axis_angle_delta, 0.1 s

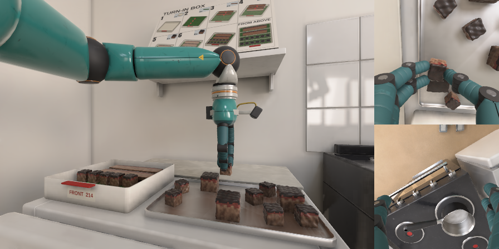R 389 -205 1169, 0 0 -100, 0 100 0, 126, tips 0 -75 146, 12 74 147, -12 74 147. L 526 314 919, 1 0 -100, -87 -50 0, 18, tips 0 18 145, 12 -18 146, -12 -17 146. Base. Head 46 0. Camera 162 64 1007, 70 72 0, 72 -70 0

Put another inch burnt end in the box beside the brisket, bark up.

right position: 0.0 0.0 0.0
left position: -1.6 1.2 0.8; rotation: -0.49 0.47 -0.73 0.7; gripper: 1.5; thumb: 0.0 -0.1 0.0; index: 0.0 0.2 -0.1; middle: 0.0 0.1 0.0
head: 0.0 0.1
